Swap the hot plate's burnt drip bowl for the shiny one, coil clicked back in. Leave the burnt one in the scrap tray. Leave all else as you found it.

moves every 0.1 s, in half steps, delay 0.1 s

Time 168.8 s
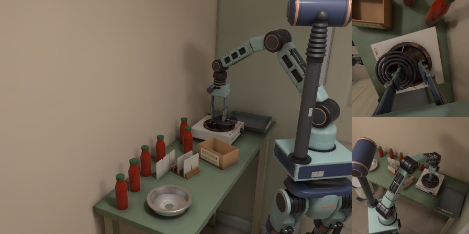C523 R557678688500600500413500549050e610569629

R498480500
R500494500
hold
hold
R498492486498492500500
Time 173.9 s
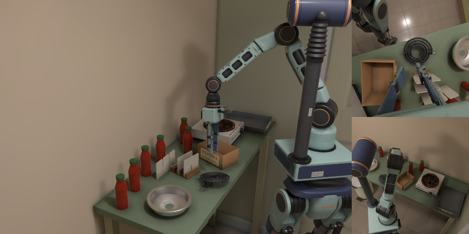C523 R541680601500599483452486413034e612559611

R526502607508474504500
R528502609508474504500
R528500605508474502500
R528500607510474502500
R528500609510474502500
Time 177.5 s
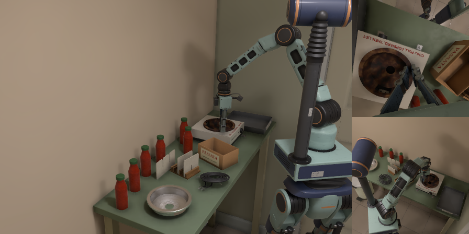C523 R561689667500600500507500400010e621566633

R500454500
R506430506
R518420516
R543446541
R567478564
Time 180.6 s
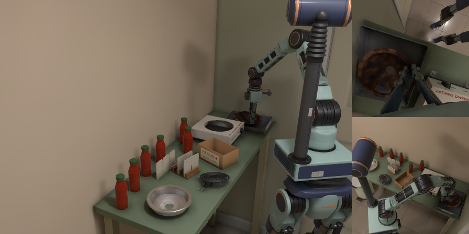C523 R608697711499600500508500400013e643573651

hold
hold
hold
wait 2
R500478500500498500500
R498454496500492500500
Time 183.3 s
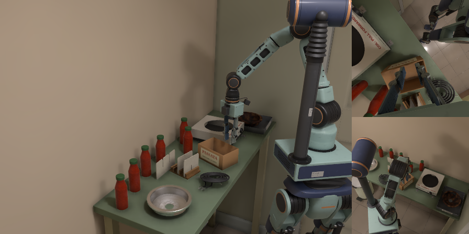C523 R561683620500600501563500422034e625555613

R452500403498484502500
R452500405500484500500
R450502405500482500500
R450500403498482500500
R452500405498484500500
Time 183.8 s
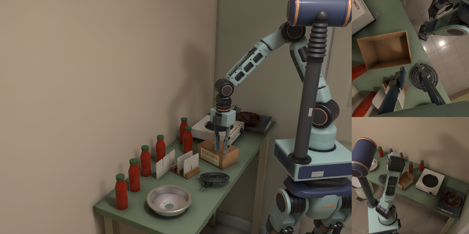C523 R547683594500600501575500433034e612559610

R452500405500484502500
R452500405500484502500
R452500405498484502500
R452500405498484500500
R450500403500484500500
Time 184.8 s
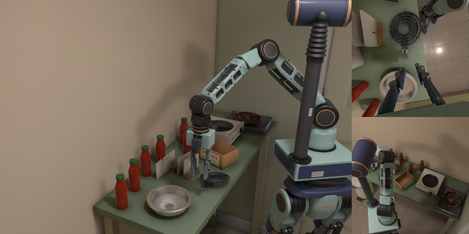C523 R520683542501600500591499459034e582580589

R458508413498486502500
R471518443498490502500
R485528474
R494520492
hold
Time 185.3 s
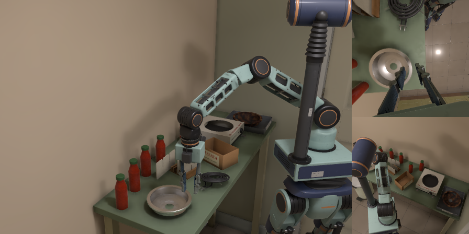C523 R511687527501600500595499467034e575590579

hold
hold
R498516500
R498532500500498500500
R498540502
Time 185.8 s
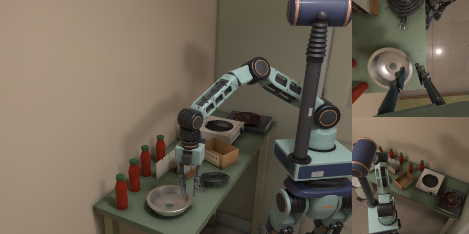C523 R511690527500600500595500467034e574591579

R498538502
R498532500
R500522500
R500510500
hold
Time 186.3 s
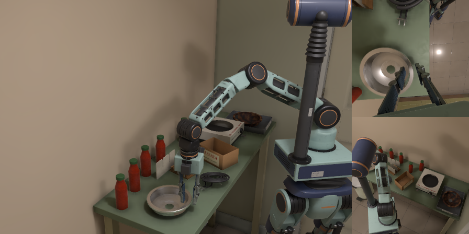C523 R511698527500600500595500468034e573594579

hold
R500500500500500500466
R500500500
hold
hold
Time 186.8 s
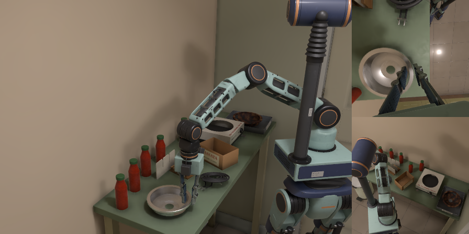C523 R511698527500600500595500468011e573594579

hold
hold
hold
hold
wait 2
R500478500500506500500
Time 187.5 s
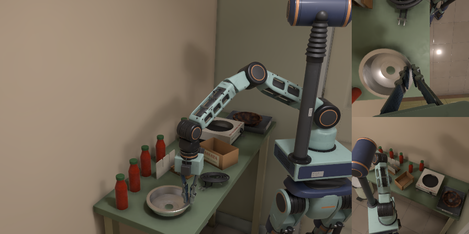C523 R511698527500600500595500468010e573594579

R500452500500514500500
R500422500500522502500
R500404500500526500500
R500394500500528500500
R500394500500528500500
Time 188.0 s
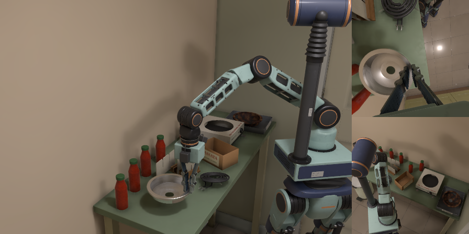C523 R511680527500600500588500452010e578585579

R502392504502530500500
R504402512502532498500
R505432536500534498500
R509464560500536500500
R512486578500536500500
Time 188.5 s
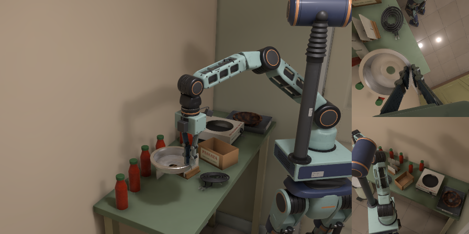C523 R512656532500600500569500428010e586576581

R512494584500536500500
R512500586500536500500
R514500588502536500500
R514500588502538498500
R514500588500538498500
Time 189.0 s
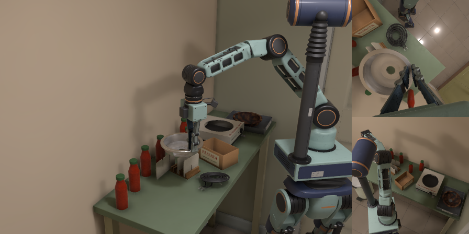C523 R516655555500600500540500409010e595567592

R512500586500536500500
R514498588502536500500
R514498588502536500500
R514500586502536500500
R514500588502536498500
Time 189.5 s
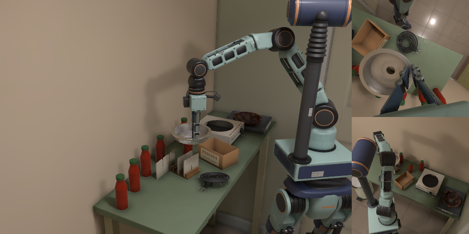C523 R520655579499600500507500400010e603562599

R512500586500536500500
R512500588502538500500
R514498588502536500500
R514500584502536498500
R514502588500536498500
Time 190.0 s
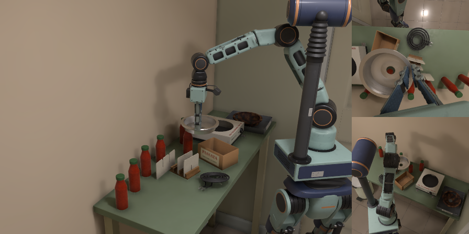C523 R524655603500600500472500404010e608560604

R512500586500536500500
R512498586502536500500
R514498588502536500500
R514500586502536500500
R514500588502536500500
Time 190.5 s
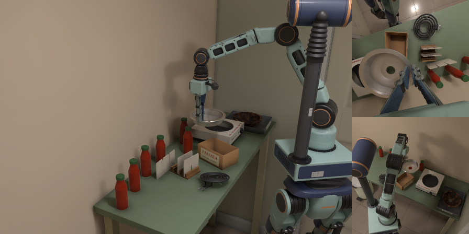C523 R528655626500600500442500419010e611560610

R512500588502538500500
R512500588500538500500
R514500588500538500500
R514500588502536500500
R514500588502536500500
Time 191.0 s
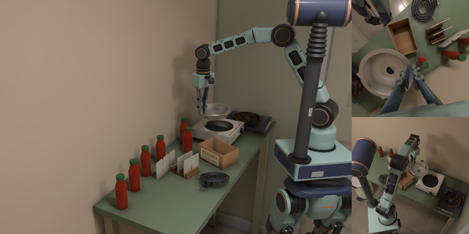C523 R532655650500600500417500444010e610563617

R512500586502536500500
R514500586500536500500
R512500586500536500500
R514504586502536500500
R512524578502532500500
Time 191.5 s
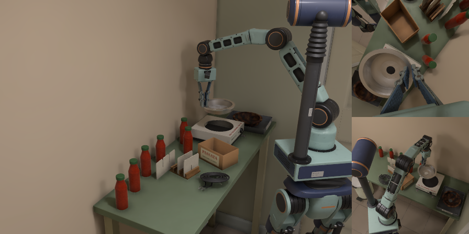C523 R536655674500600500403500476010e607569626

R511548564500526500500
R505576538502516500500
R500588514502506500500
R500576498
R500550498
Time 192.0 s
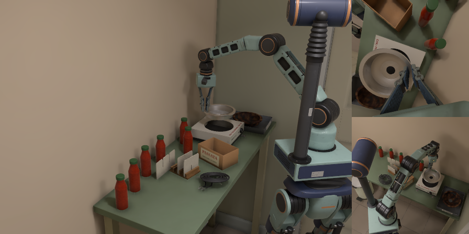C523 R538672685500600500400500492010e603576632

R500526498
hold
hold
hold
hold
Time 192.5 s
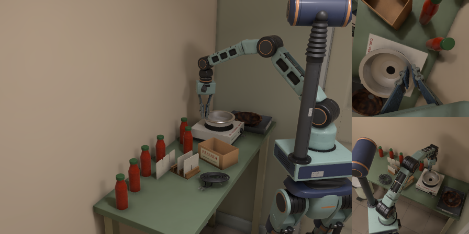C523 R538677685500600500400500492010e602576633

hold
R502516500
R502532500500500498500
R502542500
R500540498
R502538498
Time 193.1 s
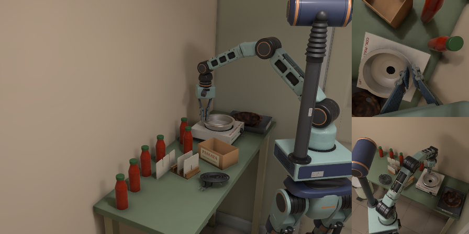C523 R538685685500600500400500492010e600579634

R502530500
hold
R500500500500502500524
hold
R500498500500500500500
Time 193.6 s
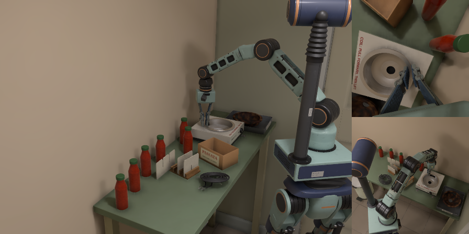C523 R539689685500600500400500493017e600580635

hold
hold
hold
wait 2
R500480500498496500500
R500456498496490500500
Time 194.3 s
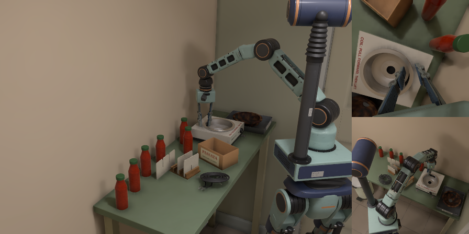C523 R539687685500600500400500491034e600580635

R498432482494484500500
R497424460494480500536
R498444430492480500500
R498478406492480500500
R496494394492482500500
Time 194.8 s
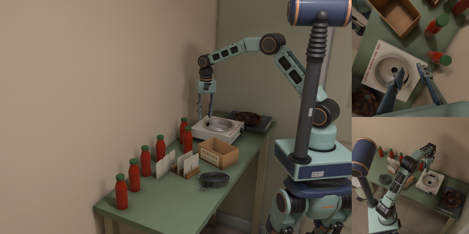C523 R538673671500600494403499474055e605572629

R494498392492482502500
R496500394492482502500
R496500396494482500500
R496500396494484500500
R494500394492484502500
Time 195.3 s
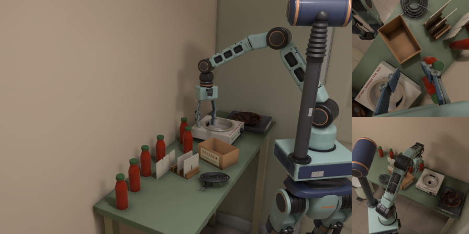C523 R536673642501599488409496459070e608564619

R496498394492482502500
R496498394492482502500
R496500396492484502500
R496500394492484502500
R496498392492482504500
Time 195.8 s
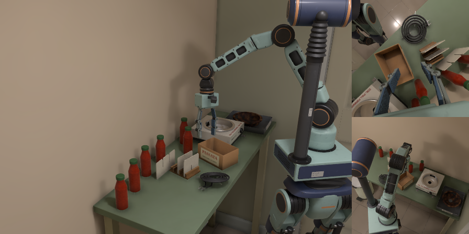C523 R535673613501598482417491445070e609561611

R494498396492482504500
R496500394492482504500
R496504392492482504500
R496516400494486504500
R498536410494488502500
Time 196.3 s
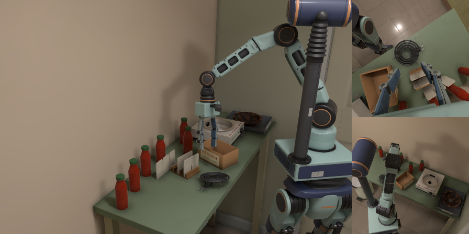C523 R533674584501597477427484433070e607560605

R499562434496492502500
R501578460
R501570476
R500548488
R500522496
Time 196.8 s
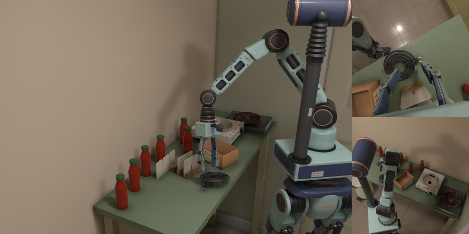C523 R533690573501597475430483431070e598566604

hold
R500500500
hold
R500502500
R500514498
R500530494
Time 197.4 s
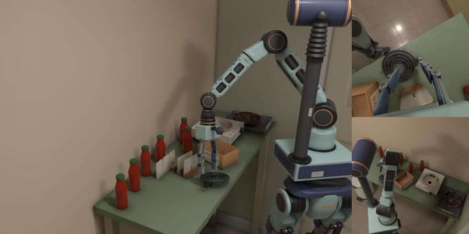C523 R533693573501597475430482431070e597567604

R500536490498500500500
R502536490
R500528492
R500520494
hold
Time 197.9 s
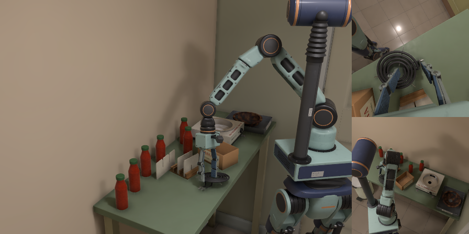C523 R533701570501597474430482431070e592571604

hold
hold
R500500500500500500462
hold
hold
hold
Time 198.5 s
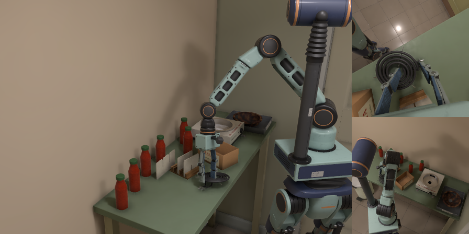C523 R533701570501597474430482431052e592571604

hold
hold
hold
hold
R500480500502504498500
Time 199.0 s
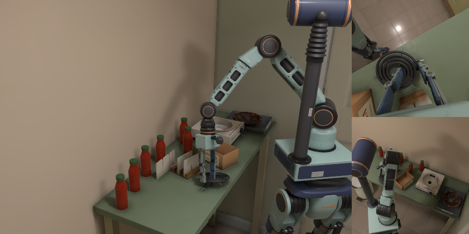C523 R533701570501597474430482431051e592571604

R500454500502508496500
R500426500502514496500
R502406504504518496500
R502400514506520496500
R503402528506524494500
